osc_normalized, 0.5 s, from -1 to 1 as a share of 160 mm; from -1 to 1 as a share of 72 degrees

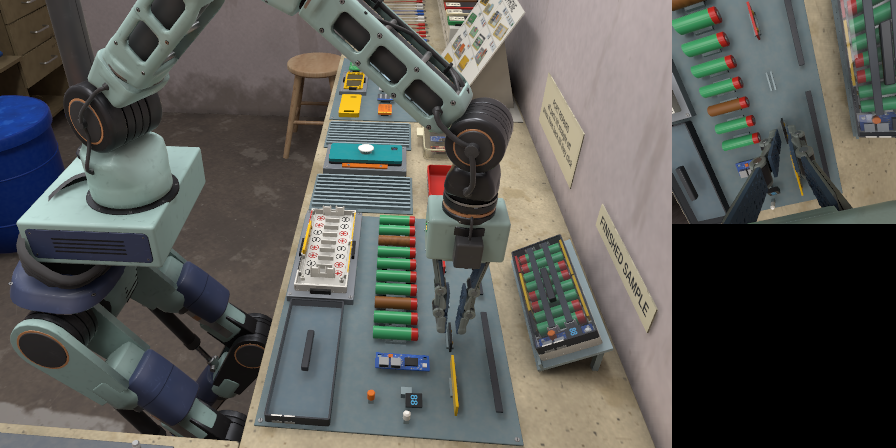R 547 -203 850, 0 1 -100, 100 -1 0, 14. Camera 439 -811 1421, -7 82 -57, 100 8 -1

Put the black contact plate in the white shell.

[0.007, -0.002, -0.074, 0.000, 0.000, 0.000, 0.80]
